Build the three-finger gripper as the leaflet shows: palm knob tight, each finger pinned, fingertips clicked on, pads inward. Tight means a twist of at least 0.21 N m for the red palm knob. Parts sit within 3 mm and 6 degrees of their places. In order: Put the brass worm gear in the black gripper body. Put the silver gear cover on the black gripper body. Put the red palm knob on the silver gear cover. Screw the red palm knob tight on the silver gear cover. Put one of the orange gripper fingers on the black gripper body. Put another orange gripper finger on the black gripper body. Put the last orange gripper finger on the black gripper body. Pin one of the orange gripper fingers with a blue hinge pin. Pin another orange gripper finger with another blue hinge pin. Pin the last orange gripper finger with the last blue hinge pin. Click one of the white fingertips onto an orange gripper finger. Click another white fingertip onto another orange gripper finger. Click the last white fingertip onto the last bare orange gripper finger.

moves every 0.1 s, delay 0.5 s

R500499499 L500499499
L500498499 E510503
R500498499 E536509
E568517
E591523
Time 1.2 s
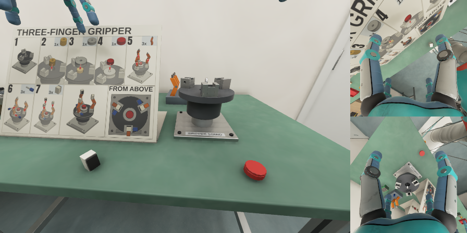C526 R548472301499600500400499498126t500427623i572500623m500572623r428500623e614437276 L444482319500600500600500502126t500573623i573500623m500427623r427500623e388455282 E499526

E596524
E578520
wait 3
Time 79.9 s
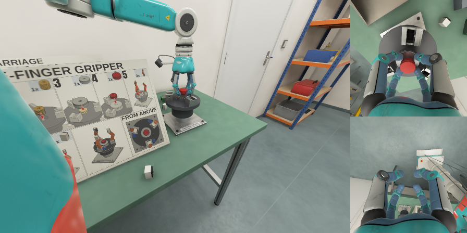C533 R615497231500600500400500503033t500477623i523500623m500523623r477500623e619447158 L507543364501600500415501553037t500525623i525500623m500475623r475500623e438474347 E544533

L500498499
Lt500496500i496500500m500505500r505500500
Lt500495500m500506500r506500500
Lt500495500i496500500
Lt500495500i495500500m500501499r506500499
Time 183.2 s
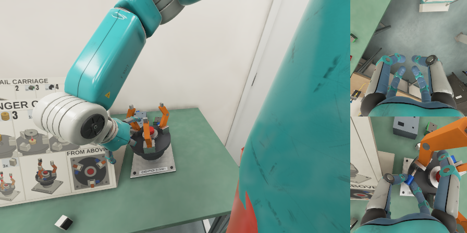C533 R460567320499580560590526466010t500488623i575500622m500512623r425500622e493476332 L367500204499600496599502512023t500518623i518500623m500482623r482500623e393461140 E447533

R504498508
R505498509e503494504
R504499509e503494504
R504498509e504499504
R504498508e505498505
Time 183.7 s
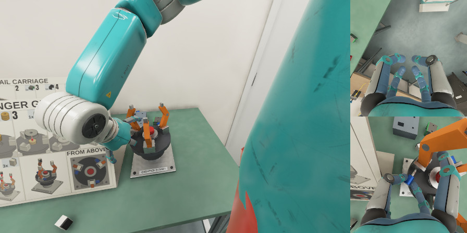C533 R460567321499580560590526466010t500488623i575500622m500512623r425500622e493476333 L367500204499600496599502512023t500518623i518500623m500482623r482500623e393461140 E447533

hold
R502497503 L501498500
hold
hold
Rt500508496m500487494
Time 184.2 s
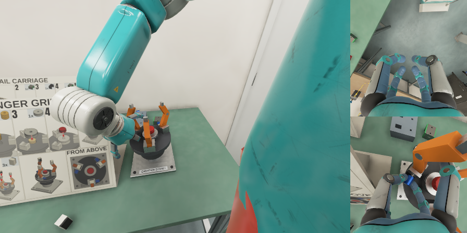C533 R462567325499580560590526466010t500488623i575500622m500512623r425500622e495474335 L367499204499600496599502512023t500518623i518500623m500482623r482500623e394461140 E447533

Rt500503499m500495498
Rt500499500m500501500
Rt500498500m500502500
Rt500497499m500503499
Rt500496499m500503499
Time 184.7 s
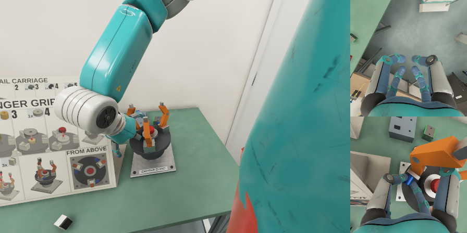C533 R462567326499580560590526466010t500488623i575500622m500512623r425500622e496474335 L367499204499600496599502512023t500518623i518500623m500482623r482500623e393461140 E447533

Rt500497500i505500498m500504499r495500498
Ri513500494m500503500r487500493
R500498499t500499501i513500493r486500492
R500494496i513500492r487500491
R501489492t500499500i510500493r490500493
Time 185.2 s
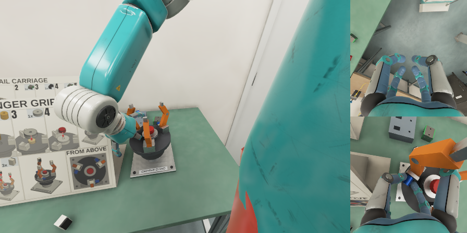C533 R462566326499580560590526466016t500485622i575500622m500515623r425500622e496474335 L367499204499600496599502512023t500518623i518500623m500482623r482500623e393461140 E447533

R501485489i508500494r493500494
R500482488i505500496
R501476487
R501470486r498500499
R500469488i501500499
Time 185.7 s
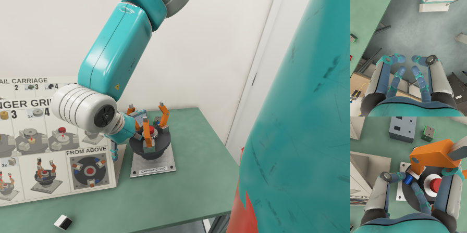C533 R462565325499580560590526466022t500482623i589500614m500518623r410500614e496473335 L367499204499600496599502512023t500518623i518500623m500482623r482500623e393461140 E447533

R500473492
R501484496
Ri501500499
hold
hold
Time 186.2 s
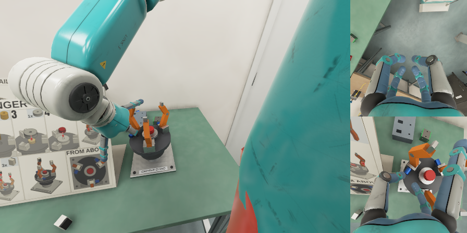C533 R462555319499580560590526467023t500482623i595500609m500518623r404500609e494467334 L367499204499600496599502512023t500518623i518500623m500482623r482500623e393461140 E447533

R501479500499492497500
R503459503498483493500
R506449509499479492500e525453511
R510449516499477491500
R513453525499476491500
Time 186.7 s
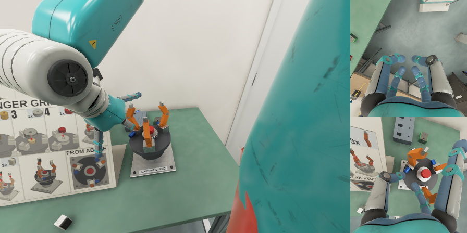C533 R462548317499580560590526466023t500482623i595500610m500518623r404500608e495462334 L367499204499600496599502512023t500518623i518500623m500482623r482500623e393461140 E447533

R517460534500475491500
R522471542501475491500
R524480546502475492500
R525489548503475492500e567495512
R525494550503475492500e565500507
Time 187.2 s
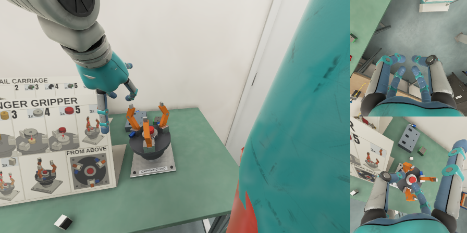C533 R464527323489582556599514499023t500482623i595500610m500518623r404500608e505445339 L367499204499600496599502512023t500518623i518500623m500482623r482500623e393461140 E447533

R524497550504475492500e562504503
R525498550505475493500
R525499550506475494500
R525499551506475494500e549516494
R525500550507475493500e540515493
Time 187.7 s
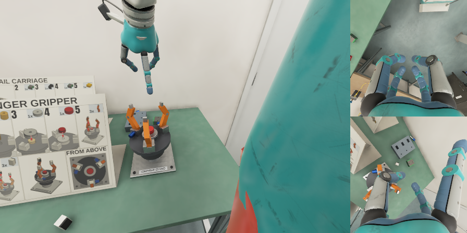C533 R475516347477583551590498544023t500482623i595500610m500518623r404500608e540435349 L367499204499600496599502512023t500518623i518500623m500482623r482500623e393461140 E447533

R525502550508475494500e532514493
R524505550509475494500
R524509549509476494500
R522512543509478495500
R520515538509480496500
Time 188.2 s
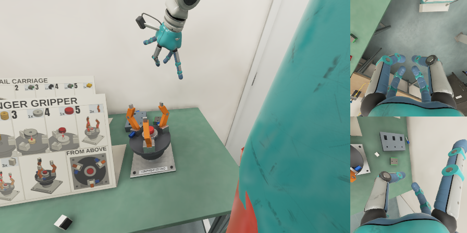C533 R488516375464582545560483578023t500482623i595500610m500518623r404500608e571440348 L367499204499600496599502512023t500518623i518500623m500482623r482500623e393461140 E447533

R516517532508482497500
R513518525507485497500
R509513517506489498500
R504505507
hold
